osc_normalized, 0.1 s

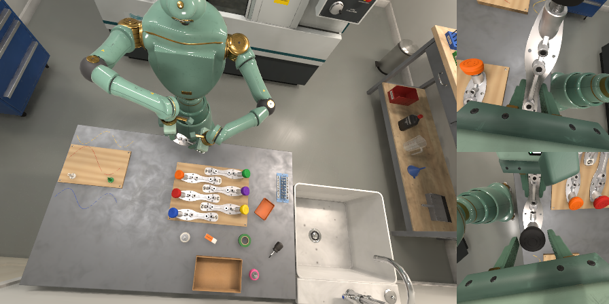R 465 -29 230, -1 0 -100, 99 14 -1, 59. L 475 58 118, -7 -58 -81, -99 12 0, 27. Base. Camera 887 110 1151, -35 12 -93, -3 99 14

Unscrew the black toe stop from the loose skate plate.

[0.000, 0.001, 0.003, -0.005, 0.003, -0.320, -0.07, 0.000, 0.000, 0.000, 0.000, 0.000, 0.000, 0.99, 0.000, 0.000, 0.000]
